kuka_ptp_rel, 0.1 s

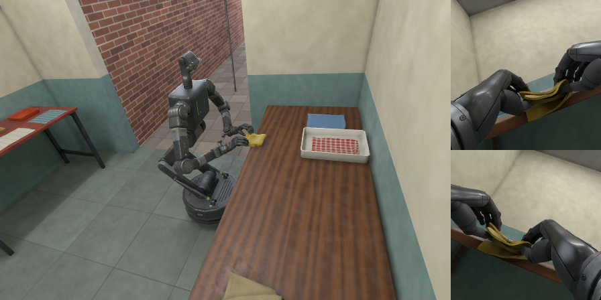R joints 17 38 -73 110 -98 -59 126, 400 -45 22, 86 40 -31, 34 0 94, 0, tips 16 43 122, 22 59 126, 3 58 125, -13 52 122, -28 54 109. L joints 13 37 -67 111 -99 -55 125, 403 47 30, 87 -39 -31, -34 0 -94, 8, tips 16 -39 122, 21 -60 124, 4 -64 124, -12 -61 122, -28 -64 109. Torso joints 251. Base. Camera 829 -1388 986, -33 74 -58, 94 31 -13

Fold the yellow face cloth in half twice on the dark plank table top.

R: GRIP(0.0)
L: GRIP(0.0)
L: SET_thumb({thumb_x 0.5, thumb_y -1.5, thumb_z -1.7})
L: SET_index({index_x 0.0, index_y 0.8, index_z -0.9})
L: SET_middle({middle_x 1.0, middle_y 0.7, middle_z -0.8})
